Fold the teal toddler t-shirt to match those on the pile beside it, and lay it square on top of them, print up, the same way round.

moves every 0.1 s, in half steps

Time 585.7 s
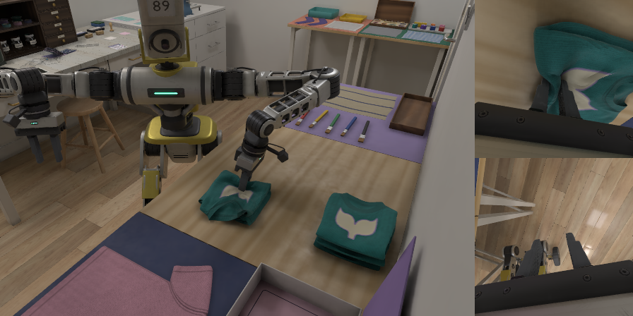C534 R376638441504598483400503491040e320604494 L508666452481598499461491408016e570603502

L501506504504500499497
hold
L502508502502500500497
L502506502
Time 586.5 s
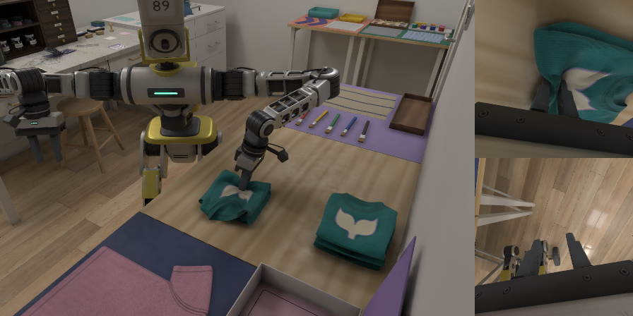C534 R376638441504598483400503491040e320604494 L509666452481598499461492408014e570603502

L502506502502500500497
hold
L502506502502500498497
hold
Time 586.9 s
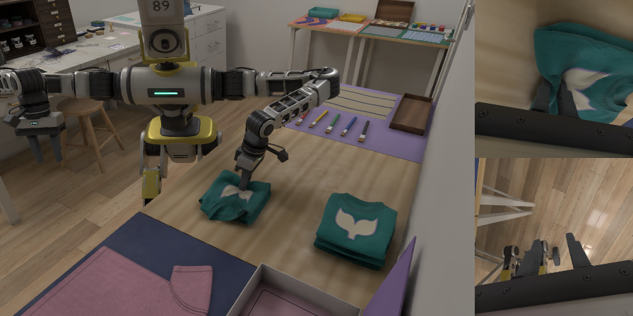C534 R376638441504598483400503491040e320604494 L509666452481598500461492408013e570603502

L502506502502500500497
hold
L502506502502498500497
L502508502
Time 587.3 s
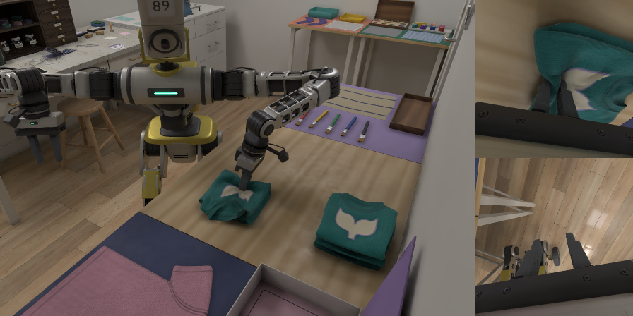C534 R376638441504598483400503491040e320604494 L509666452481598499461492408013e570604502

L502508502502500498500
hold
hold
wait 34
L501506504502500500496
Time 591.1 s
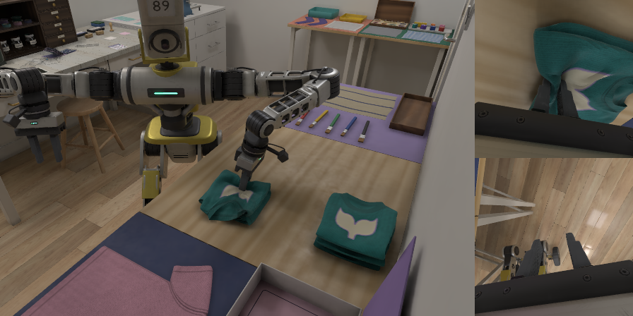C534 R376638441504598483400503491040e320604494 L509666452481598500461492408013e570603502

hold
L503506507502502500500
L504504509
L506502511504502499497
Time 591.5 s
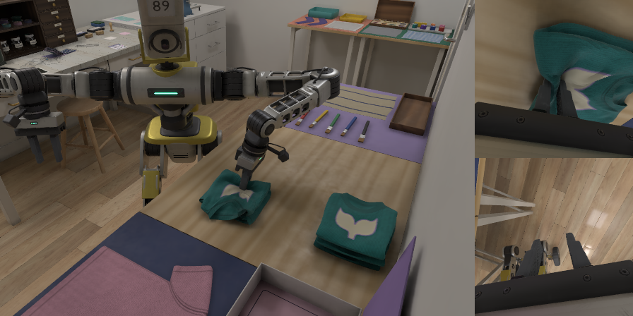C534 R376638441504598483400503491040e320604494 L509666452481598500460492409011e570604503

L505500513
L507498516505502497497
L509496516
L511496517504502499500
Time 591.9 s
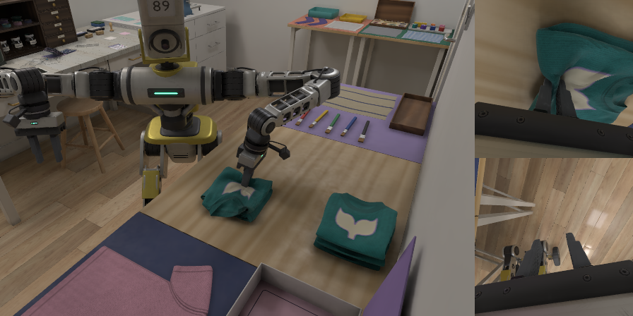C534 R376638441504598483400503491040e320604494 L510665455482598502459495409009e571605505

L512494521504502499500
L512494521505504497500
L511494523507506497500
L513494523507506497500
